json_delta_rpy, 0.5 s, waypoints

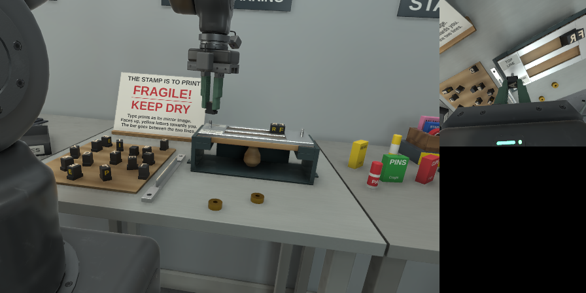R 554 -127 149, 0 0 -100, -41 -91 0, 18. Base. Camera -85 -207 251, 95 8 -31, 10 -99 6

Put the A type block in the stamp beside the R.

{"arm": {"position": {"x": 14.4, "y": -98.0, "z": -1.6}, "rotation": {"roll": -0.4, "pitch": 0.2, "yaw": -50.0}, "grip": 0.11}}
